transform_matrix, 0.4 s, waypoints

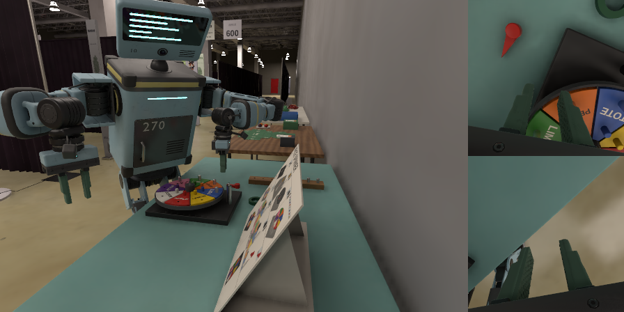R 419 -393 169, 0 0 -100, 13 -99 0, 32. L 345 127 113, 0 -1 -100, 72 -70 0, 30. Base. Camera 1121 -466 433, -74 62 -27, 64 77 0
right matrix: 0.992 0.127 0.004 0.419 0.127 -0.992 0.000 -0.393 0.004 0.000 -1.000 0.169; gripper: 0.032
left matrix: 0.698 0.716 -0.001 0.345 0.716 -0.698 -0.007 0.127 -0.006 0.004 -1.000 0.113; gripper: 0.030
base: 0.000 0.000 0.000

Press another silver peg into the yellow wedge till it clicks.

right matrix: 0.992 0.127 0.004 0.419 0.127 -0.992 -0.001 -0.393 0.004 0.001 -1.000 0.169
left matrix: 0.665 0.747 0.003 0.410 0.747 -0.665 -0.001 0.262 0.001 0.003 -1.000 0.095
